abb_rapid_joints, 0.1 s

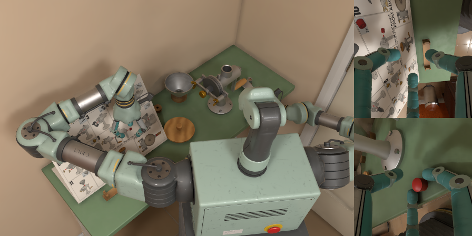R joints 44 56 -73 99 -103 20 -29, 540 -188 22, 53 65 -55, -34 -43 -83, 35, tips 0 -26 147, 22 12 146, -23 12 146. L joints 84 66 -74 131 -127 124 -99, 357 301 210, -1 0 -100, -52 -85 1, 45, tips 0 30 146, 26 -15 147, -26 -15 147. Torso joints 384. Base. Camera -398 221 1227, 61 -7 -79, -11 -99 0
T_ROB_R: MoveAbsJ [44.1,55.7,-72.9,99.0,-103.3,20.1,-28.9], vmax, fine, tool0;
T_ROB_R: g_MoveTo 35.1;
T_ROB_R: Set_thumb [0.0,-26.0,146.6];
T_ROB_R: Set_index [22.0,12.1,146.3];
T_ROB_R: Set_middle [-22.6,11.9,146.3];
T_ROB_L: MoveAbsJ [84.1,65.8,-73.8,131.4,-127.5,124.0,-99.0], vmax, fine, tool0;
T_ROB_L: g_MoveTo 44.5;
T_ROB_L: Set_thumb [0.0,29.9,146.1];
T_ROB_L: Set_index [26.3,-15.4,146.6];
T_ROB_L: Set_middle [-26.3,-15.4,146.9];
Set_torso [383.6];
Set_base [0.0,0.0,0.0];

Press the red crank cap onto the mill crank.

T_ROB_R: MoveAbsJ [44.1,55.6,-73.0,98.8,-103.3,20.0,-29.0], vmax, fine, tool0;
T_ROB_R: g_MoveTo 23.7;
T_ROB_R: Set_thumb [0.0,-20.7,146.6];
T_ROB_R: Set_index [17.9,10.6,146.4];
T_ROB_R: Set_middle [-16.1,9.9,146.7];
T_ROB_L: g_MoveTo 44.7;
T_ROB_L: Set_thumb [0.0,30.0,146.1];
T_ROB_L: Set_index [26.6,-15.6,146.6];
T_ROB_L: Set_middle [-25.8,-15.6,146.8];
Set_base [0.0,-0.1,0.0];
